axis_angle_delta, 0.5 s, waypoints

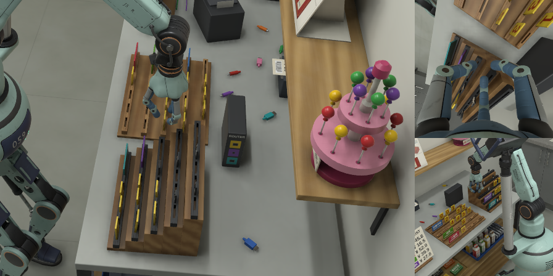R 457 86 993, 0 -1 -100, 95 30 0, 30, tips 0 -23 147, 20 11 146, -20 12 146. Base. Camera 804 -989 2132, -14 67 -73, 94 32 11

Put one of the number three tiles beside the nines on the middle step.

position: 2.3 9.9 -5.3; rotation: 0.91 -0.06 -0.41 1.0; gripper: 3.0; thumb: 0.0 0.0 -0.1; index: 0.0 0.0 0.0; middle: 0.1 -0.1 0.0
